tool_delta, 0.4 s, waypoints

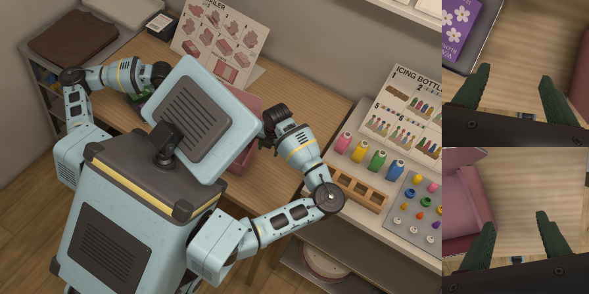R 263 1294 923, 3 100 8, 89 0 -45, 50. L -112 1334 1129, 8 99 10, 81 0 -58, 61. Base. Camera 1445, 6 81 58, 100 -7 0

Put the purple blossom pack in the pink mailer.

R500503499500500500500 L508382525496497537510 B500500500
